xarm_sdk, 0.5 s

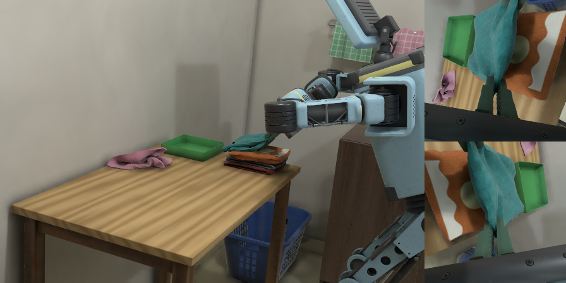R 466 -32 947, 65 22 -72, 74 -1 67, 7. L 463 94 945, 66 -22 -72, -74 0 -67, 7. Base. Camera -136 2084 1461, 37 -89 -26, -91 -40 8
right.set_servo_cartesian([466.0, -31.5, 946.6, 137.2, -9.8, 98.4])
right.set_gripper_position(55)
left.set_servo_cartesian([462.9, 93.6, 945.3, -137.0, -9.5, -98.6])
left.set_gripper_position(54)
base.move(0.0, 0.0, 0.0)

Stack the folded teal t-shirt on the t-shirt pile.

right.set_servo_cartesian([443.2, -30.6, 916.2, 135.4, -9.5, 98.8])
right.set_gripper_position(38)
left.set_servo_cartesian([439.8, 94.9, 914.8, -135.2, -9.1, -98.9])
left.set_gripper_position(42)
base.move(0.1, 0.1, 0.0)
